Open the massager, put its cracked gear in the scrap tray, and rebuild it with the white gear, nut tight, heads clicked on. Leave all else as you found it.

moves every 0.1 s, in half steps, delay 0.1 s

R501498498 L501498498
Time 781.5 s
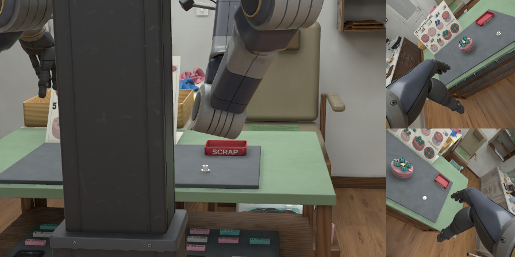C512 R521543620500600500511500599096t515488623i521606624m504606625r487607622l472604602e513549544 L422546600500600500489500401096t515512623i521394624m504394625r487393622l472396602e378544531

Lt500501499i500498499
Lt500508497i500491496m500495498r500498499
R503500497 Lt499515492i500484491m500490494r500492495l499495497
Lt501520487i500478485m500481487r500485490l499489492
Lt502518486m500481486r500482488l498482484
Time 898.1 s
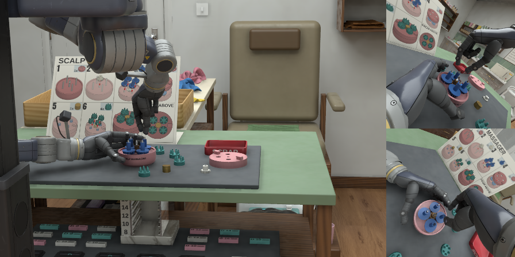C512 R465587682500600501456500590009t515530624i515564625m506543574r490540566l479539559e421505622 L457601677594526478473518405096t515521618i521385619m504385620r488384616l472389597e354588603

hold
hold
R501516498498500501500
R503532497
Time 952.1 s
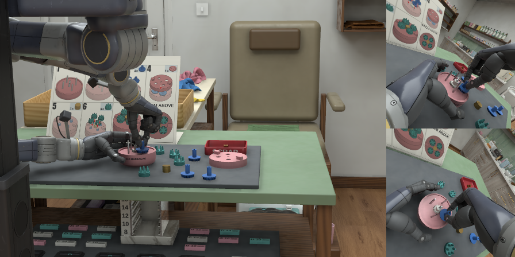C512 R465594671500600501565499576000t515536624i516557625m507545563r490542556l478542551e397518597 L457601677594526478473518405096t515521618i521385619m504385620r488384616l472389597e354588603

R499502498500536500500
R499504498500536500500
R501504498500534500500e502528499
R501502498500528500500
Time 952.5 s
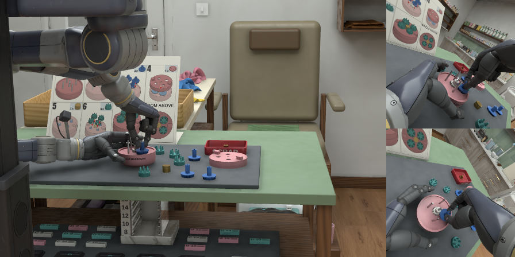C512 R465595671501600501583499555000t515535624i516557625m507545563r490542556l478542551e396526595 L457601677594526478473518405096t515521618i521385619m504385620r488384616l472389597e354588603

R501500498500516500500
R501500498500506500500
hold
hold
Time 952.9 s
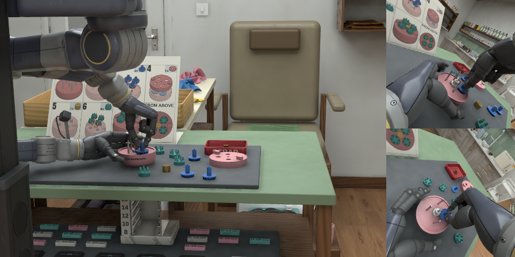C512 R465595671502600501590498544000t515535624i516556625m507545563r490542556l478542551e397529595 L457601677594526478473518405096t515521618i521385619m504385620r488384616l472389597e354588603

Rt502506498i501494498r500501500
Rt500502499i500498499
Rt500499500i500501500r500499500
Rt500498500i500502500r500499500
Rt500497500i499503500
Rt500496500i499504500
Rt500495500i499507500m500499505r500499504l500499501
Rt500497500m500499504l501498506
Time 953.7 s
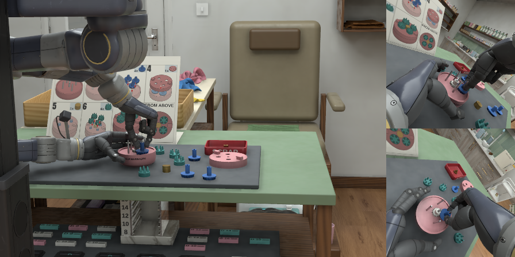C512 R465595671501600501590498544006t515532624i516560625m507545563r490542556l478542551e397529595 L457601677594526478473518405096t515521618i521385619m504385620r488384616l472389597e354588603

Rm500499508r500499507
Ri500501500m500500504l500499503
R499496498m500501504r500500504l500500502
R499472498m500500502r500500502l500500502
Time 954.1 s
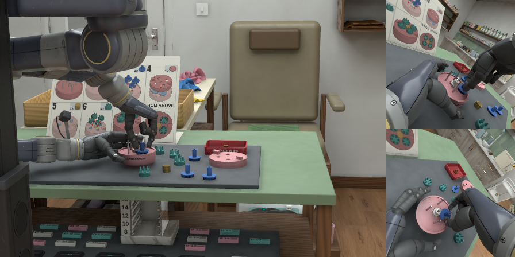C512 R465595671501600501590498544011t515529624i515566626m507544570r490540563l479539557e397529595 L457601677594526478473518405096t515521618i521385619m504385620r488384616l472389597e354588603

R501446498i500499500m500500504r500500502l501500503
R508430493501496502500t501504500i501494499m500499502r500500501l501500501e496452501
R517426487501492502500t500501501i500499500m499500502r500500501l500500501e497446503
R541438469500490500500t500503500i500496499e504444505
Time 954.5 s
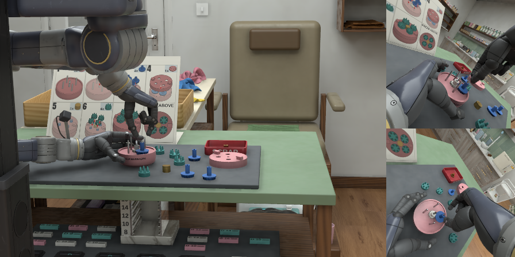C512 R465585671501600501589499545010t515529624i515564625m507544573r490540565l479539559e396523595 L457601677594525478473518405096t515521618i521385619m504385620r488384616l472389597e354588603

R561460453500490500500t500499500i499502500e507444508
R575488444500492500500t500499500m500500501e515456521
R578512441498492501500e520488534
R577530442498490501500e525502543
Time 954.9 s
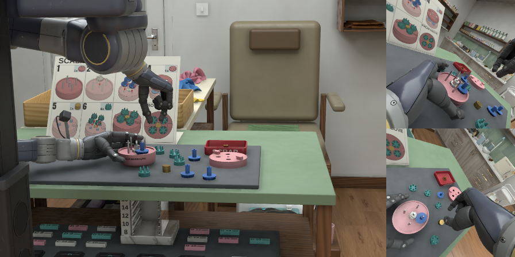C512 R477576662500600501586499551008t515531624i515563625m506544574r490540566l478539559e397511597 L457601677594526478473518405096t515521618i521385619m504385620r488384616l472389597e354588603

R575538444499490498500
R573544445499490498500
R569550446500490500500
R566552447500490500500
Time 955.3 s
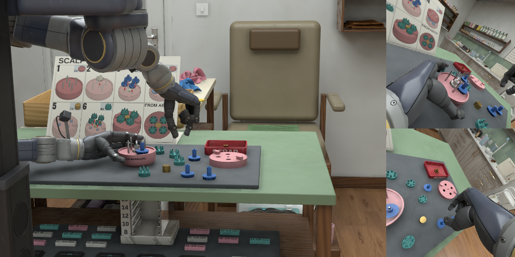C512 R494585650500600500582500557009t515530624i515564625m506544575r490540566l478539559e404512607 L457601677594526478473518405096t515521618i521385619m504385620r488384616l472389597e354587603

R561552453500490500500
R547546463500490500500
R532536474500492500500
R515518487502494499500
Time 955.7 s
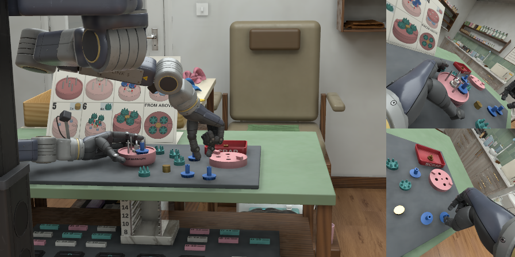C512 R507596641500600500578500563009t515530624i515564625m506544575r490540566l478539559e413529617 L457601677594526478473518405096t515521618i521385619m504385620r488384616l472389597e354587603

R503506495
hold
R499498498
R499500498
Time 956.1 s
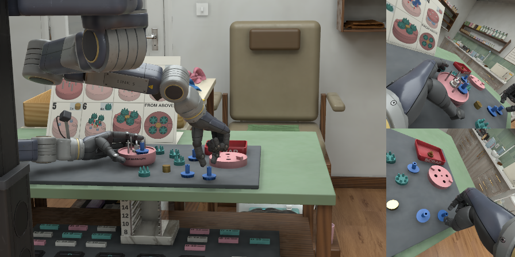C512 R509599639500600500576500565009t515530624i515564625m506544575r490540566l478539559e415534617 L457601677594526478473518405096t515521618i521385619m504385620r488384616l472389597e354587603

R501510498
R501520498498500501500e506504505
R501520498
R501516498
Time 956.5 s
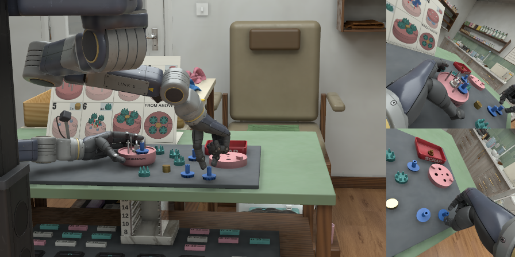C512 R509601639500600500576500565009t515530624i515564625m506544575r490540566l478539559e416535618 L457601677594526478473518405096t515521618i521385619m504385620r488384616l472389597e354588603

R501508498
hold
hold
Rt500505500i500496500
hold
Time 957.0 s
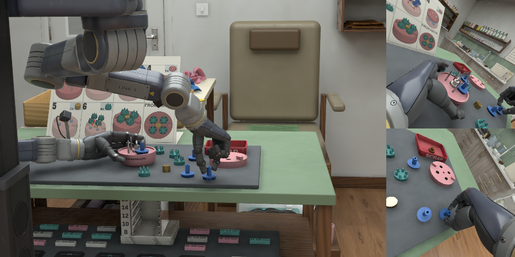C512 R509603639500600499576501565009t515530624i515564625m506544575r490540566l478539559e416536618 L457601677594526478473518405096t515521618i521385619m504385620r488384616l472389597e354588603

Rt500505500
Rt500505500i500496500
Rt500505500i500496500
R499500498t500505500i501496500
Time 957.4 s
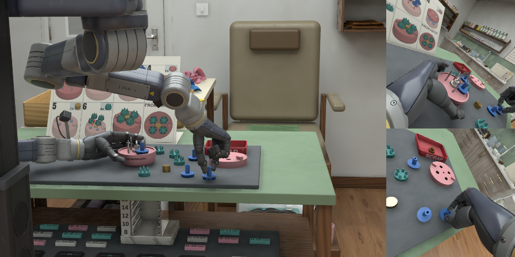C512 R509603639500600499576501565002t515535625i516560625m506544574r490540566l478539559e416536618 L457601677594526478473518405096t515521618i521385619m504385620r488384616l472389597e354588603

Rt500503499i500497499m500500499
Rt501507497i501493497m500500497r500500498l501500498
Rt501508497i501492497r500500497
Rt501510497i501491497m500500497l501501497
Rm500500497r500500497
Rm500500497r500500497l501500498
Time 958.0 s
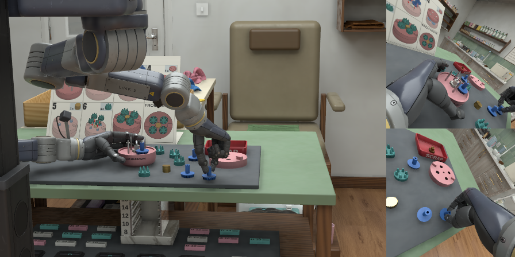C512 R509603639500600499576501565000t515537624i516558625m506544572r490540563l479540557e416536618 L457601677594526478473518405096t515521618i521385619m504385620r488384616l472389597e354588603

Rm500500497l500500498
R499494498m500500497r500500497l500500498
R499488498
R493472504m500500497r500501497l500501498
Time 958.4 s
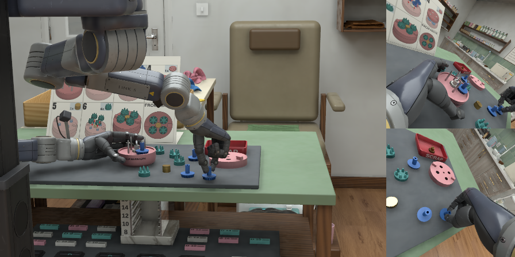C512 R509603639500600499576501565000t515537624i516558625m506544568r490540560l479540555e416536618 L457601677594526478473518405096t515521618i521385619m504385620r488384616l472389597e354588603

R479450515500496500500
R462442528500492500500
R447450541500490500500m500500497r500501498l500501498
R437462548500492500500e461444466
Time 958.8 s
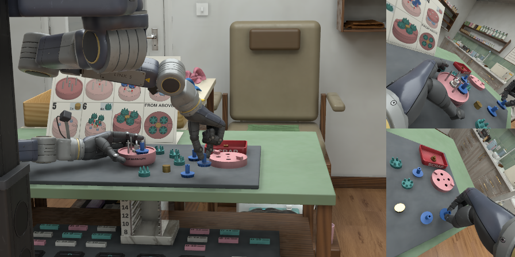C512 R505594643500600500574500567000t515537624i516558625m506544566r490541558l478541553e412528616 L457601677594526478473518405096t515521618i521385619m504385620r488384616l472389597e354588603

R432470553500492500500e463444461
R433474555500492500500m500501499r499501499
R433478555500492500500
R431484554502492499500
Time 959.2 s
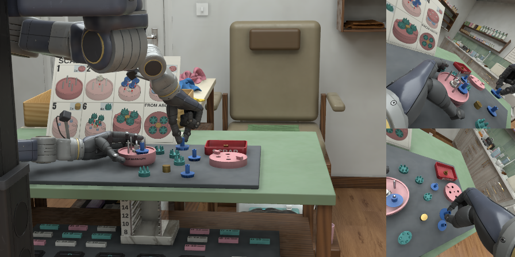C512 R490587654500600499570501572000t515537624i516558625m506545563r490542556l478542551e404517608 L457601677594525478473518405096t515521618i521385619m504385620r488384616l472389597e354588603

R429488555502492499500
R429490557501492502500e485488477
R429490557501490502500e489494483
R431494556500490500500e492506488
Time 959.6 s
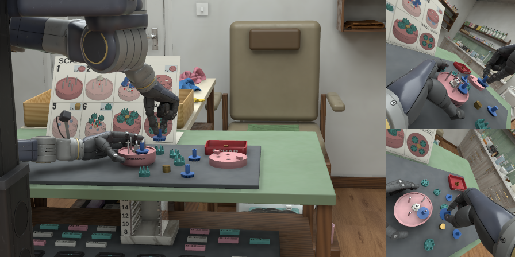C512 R475584667500600500565500576000t515537624i516558625m506545563r490542556l478542551e399513601 L457601677594526478473518405096t515521618i521385619m504385620r488384616l472389597e354588603

R431498554500492500500e493514490
R441502547500492500500e497516497
R454504535500492500500e501512502
R471504521501494502500e501508502
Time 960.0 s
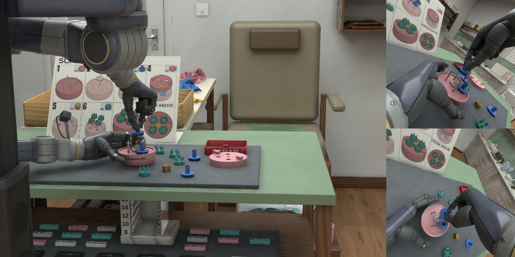C512 R460583679500600499560500580000t515537624i516558625m506545563r490542556l478542551e398515598 L457601677594526478473518405096t515521618i521385619m504385620r488384616l472389597e354588603

hold
hold
hold
R501500498
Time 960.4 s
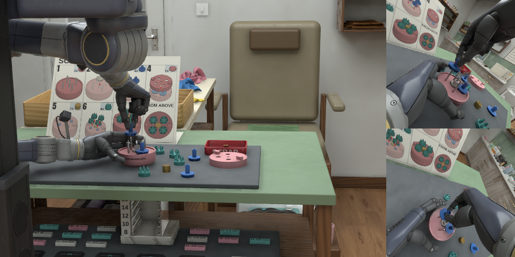C512 R456584682500600499558501582000t515537624i516558625m506545563r490542556l478542551e398516598 L457601677594526478473518405096t515521618i521385619m504385620r488384616l472389597e354588603

hold
hold
R501500498
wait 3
R501502496501500498500
R500504492503500497500
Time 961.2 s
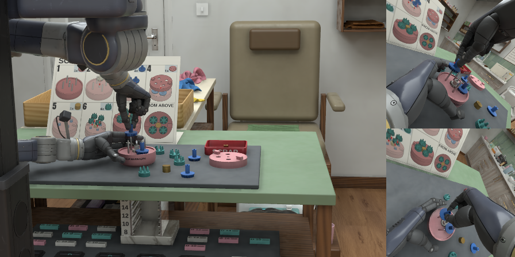C512 R456584682500600500558501582000t515537624i516558625m506545563r490542556l478542551e398516599 L457601677594526478473518405096t515521618i521385619m504385620r488384616l472389597e354588603

R500508494
R501512496502500499500
R501518498
R501526498
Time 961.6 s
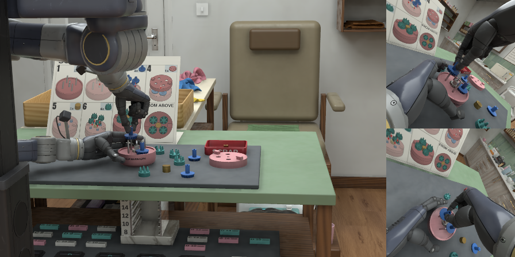C512 R456587681501600501558498582000t515537624i516558625m506545563r490542556l478542551e397518597 L457601677594526478473518405096t515521618i521385619m504385620r488384616l472389597e354588603

R501530498
R501528498500502500500
R501518498500516500500e503518503
R499508498500530500500
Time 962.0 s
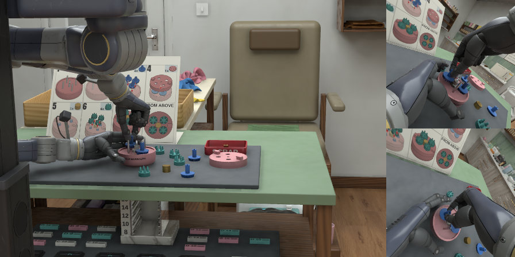C512 R456593681501600501560499580000t515537624i516558625m506545563r490542556l478542551e397522598 L457601677594526478473518405096t515521618i521385619m504385620r488384616l472389597e354588603

R499504498500534500500
R501502498500536500500
R501502498500538500500
R501504498500536500500
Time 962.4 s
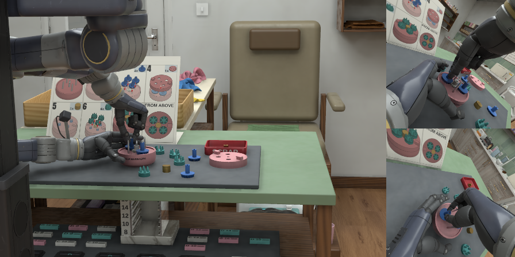C512 R456594681501600501579499562000t515537624i516558625m506545563r490542556l478542551e397529596 L457601677594525478473518405096t515521618i521385619m504385620r488384616l472389597e354588603

R501504498502532499500e509520510
R501502498502528499500
R501500498500516500500
hold
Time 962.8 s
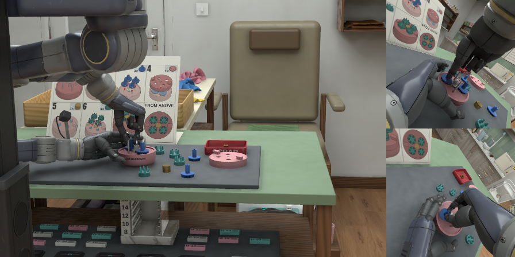C512 R456595681502600501591498542000t515537624i516558625m506545563r490542556l478542551e399534597 L457601677594526478473518405096t515521618i521385619m504385620r488384616l472389597e354588603

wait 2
Rt501507498i501493498r500501500
Rt500502499i500498499r500501500
Rt500499500i500501500r500499500
Rt500498500i500502500r500499500
Rt500497500i499503500
R501500498t500496500i499504500
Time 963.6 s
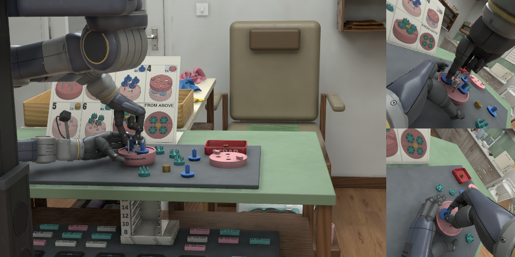C512 R456595681502600501591498542002t515535625i516560625m506545563r490542556l478542551e399534598 L457601677594526478473518405096t515521618i521385619m504385620r488384616l472389597e354588603

Rt500493500i499506500m500498503r500500503l501498502
Ri500503500m500499504r500499503l500499503
Ri500502500m500499507r500499507l501498506
Rt500499500m500500504l500499504
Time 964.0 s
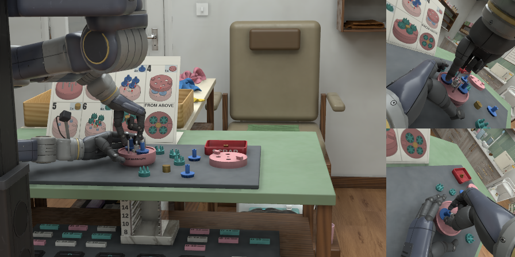C512 R456595681502600501591498542010t515529625i515565625m507544565r490541558l478540553e399534598 L457601677594526478473518405096t515521618i521385619m504385620r488384616l472389597e354588603

R501494498
R499472498m500500502r500499503l500500502
R501448498t501502500m500500505r500500503l501500503
R506432492500488500500t501501500i500499500m500500502r500500502l501500502e491452498
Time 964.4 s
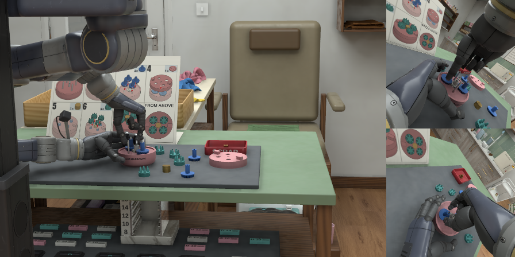C512 R456593681502600501591498542011t515528625i515566625m507544569r490540564l478539557e399533598 L457601677594526478473518405096t515521618i521385619m504385620r488384616l472389597e354588603

R514426485500476500500t500501500m500500502r500500501
R536438466500472500500m500500502l500500501
R555458448500470500500i500499500
R567486436498470501500e502432501
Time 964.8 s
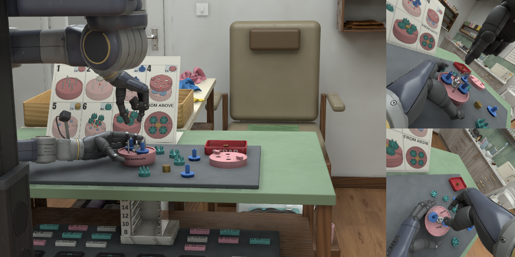C512 R460578678502600501584498555010t515529625i515565625m507543572r490540566l479539559e396522596 L457601677594525478473518405096t515521618i521385619m504385620r488384616l472389597e354588603

R572510433498472501500e510450514
R572530433500470500500e516484526
R569540436500470500500e522504539
R567544438498470499500e527534548
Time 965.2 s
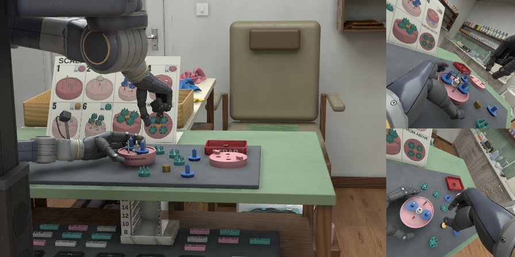C512 R475580664500600501569499572009t515529625i515564625m507543574r490540566l478539560e398512598 L457601677594526478473518405096t515521618i521385619m504385620r488384616l472389597e354588603

R563548439499470498500e533562555
R560550442500470500500
R555550448500470500500
R544546460500468500500
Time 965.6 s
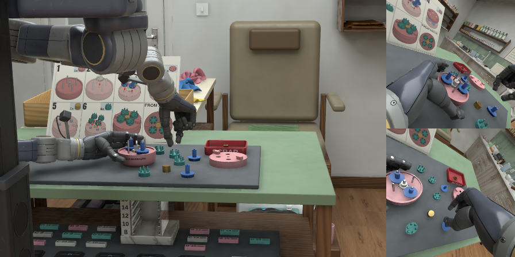C512 R489590651500600500552500585009t515529625i515564625m507543574r490540566l478539560e405523609 L457601677594526478473518405096t515521618i521385619m504385620r488384616l472389597e354588603

R529536472502470499500
R514518485502482499500
hold
hold
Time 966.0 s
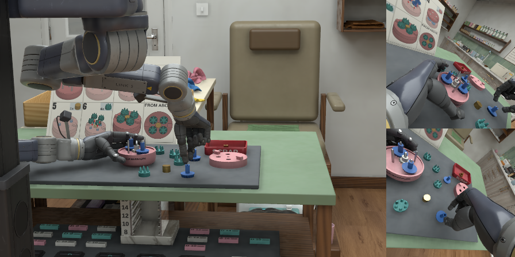C512 R496598645501600500534499594009t515529625i515564625m507543574r490540566l478539560e414537616 L457601677594526478473518405096t515521618i521385619m504385620r488384616l472389597e354588603

hold
R499500498
hold
R499508498498500501500
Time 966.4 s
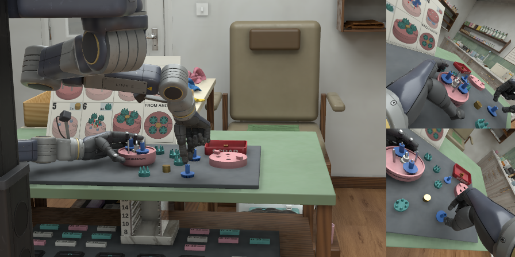C512 R496598645501600501534499594009t515529625i515564625m507543574r490540566l478539560e414537616 L457601677594526478473518405096t515521618i521385619m504385620r488384616l472389597e354588603

R499520498499500502500
R499524496
R499522496
R499514498
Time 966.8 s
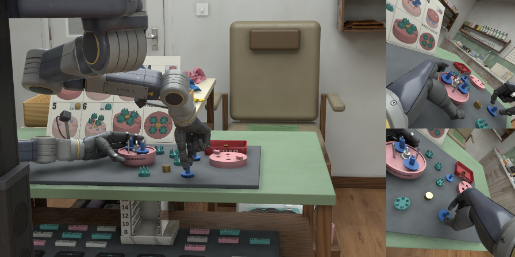C512 R496602645500600500534500594009t515529625i515564625m507543574r490540566l478539560e415539616 L457601677594526478473518405096t515521618i521385619m504385620r488384616l472389597e354588603

hold
R499500498
Rt500505500i500496500
Ri500495500
Rt500505500i500495500
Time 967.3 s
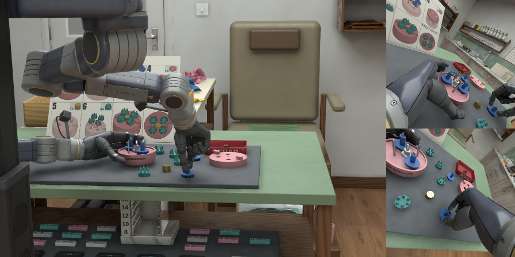C512 R495603645500600500534500594008t515530625i515564625m507543574r490540566l478539560e415540615 L457601677594526478473518405096t515521618i521385619m504385620r488384616l472389597e354588603

Rt500505500i500495500
Rt500505500i501495500
Rt500503500i501494500
Rt501504498i501496498l500500499
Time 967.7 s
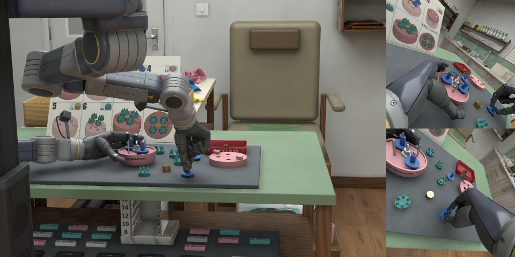C512 R495603645500600500534500594001t515535625i516559626m507543574r490540566l478539560e415540615 L457601677594526478473518405096t515521618i521385619m504385620r488384616l472389597e354588603

Rt501508497i501492497m500500497r500500497l500500497
Rt501510496i501492496l501500497
Rt501510497i501491497m500500497r500500497
Rm500500497r500500497l501501498
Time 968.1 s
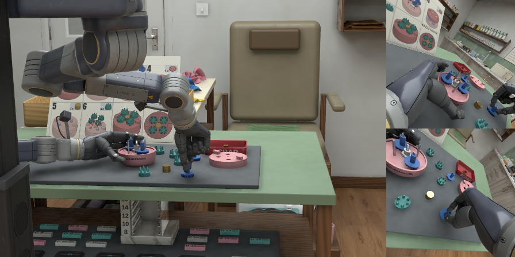C512 R495603645500600500534500594000t515536624i516557625m507544572r490540564l478539558e415540615 L457601677594526478473518405096t515521618i521385619m504385620r488384616l472389597e354588603

Rm500500497l501501498
Rm500500497r500500497l500500498
Rm500500497r500500497l500500498
hold
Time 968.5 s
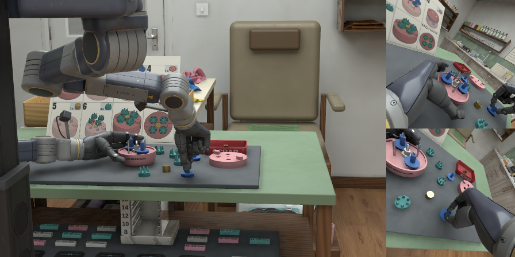C512 R495603645500600500534500594000t515536624i516558625m507544569r490540561l479540555e415540615 L457601677594526478473518405096t515521618i521385619m504385620r488384616l472389597e354588603

Rm500500497r500501497l500501498
hold
Rm500500497l500501498
hold
Rm500501498r500501499
hold
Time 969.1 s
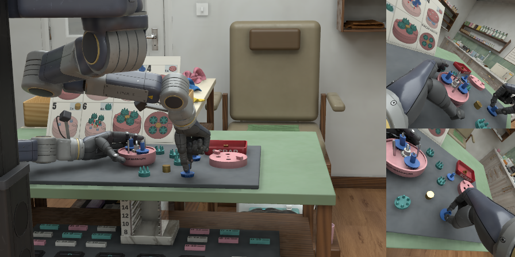C512 R495603645500600500534500594000t515536624i516558625m507544564r490541557l478541552e415540615 L457601677594526478473518405096t515521618i521385619m504385620r488384616l472389597e354588603

R499494498
R499486498r499501499l500501499e499484504
R492474507500492500500
R480458523500478500500
R468448539500470500500
